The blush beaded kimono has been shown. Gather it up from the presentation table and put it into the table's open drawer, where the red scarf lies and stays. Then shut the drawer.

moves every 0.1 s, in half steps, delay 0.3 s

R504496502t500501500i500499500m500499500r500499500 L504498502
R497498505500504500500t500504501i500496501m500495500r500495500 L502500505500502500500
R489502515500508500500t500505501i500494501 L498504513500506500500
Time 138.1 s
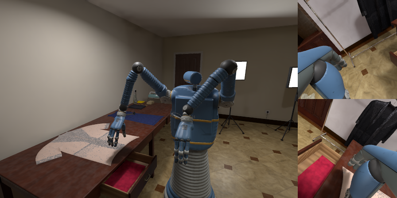C513 R429668570500600500465500406154t526483696i537667699m507668700r478668694e476502605 L554649486500600500535500594154t526517696i537333698m507332700r478331694e644502521

R472510531500518500500t500505501m500495500r500495500 L491512524500514500500
R454518549500530500500t500505501m500501500 L484522539500524500500
R437524563500540500500t500501500m500498500 L475532552500534500500
R427528574499548502500m500498500 L468540562500544500500
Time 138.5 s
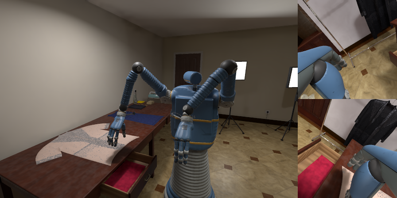C513 R429668571500600500464500407151t527486697i537662700m507664700r478664694e476502605 L554649486500600500536500593154t526517696i537333698m507332700r478331694e644502521

R420530579499550502500t500499500 L464544571499548502500
R419530581501552503500 L464548576499552502500
R418530583501552503500 L463550578501552503500
R417530582501552503500 L463548578502552501500
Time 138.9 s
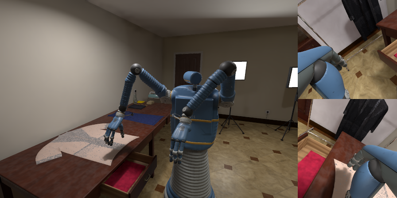C513 R419672580501600500445500416145t527490698i537660700m507661700r478662694e472505606 L549654494501600500552500585154t526517696i537333698m507332700r478331694e642504520

R418532583501552503500 L463548578502552501500
R417532582501552503500 L462548579502552501500
R417532582501552503500 L460548579501552503500e474562466
R417530582501552503500 L460550579501552503500e472566467
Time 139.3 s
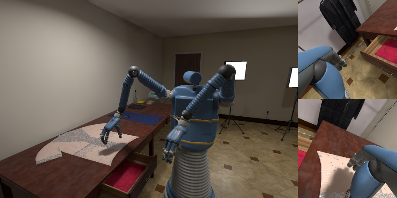C513 R406678592501600499425500434146t527489698i537660700m507661700r478662694e467510607 L543662505501600499573500568154t526517696i537333698m507332700r478331694e639510516

R417530582503552504500 L460550579501552503500e468566469
R417530582503552504500 L461550577501552503500e465564477
R420532579503550504500 L462548579502552501500e459562483
R424538577501546503500 L461548577501552503500e457562488
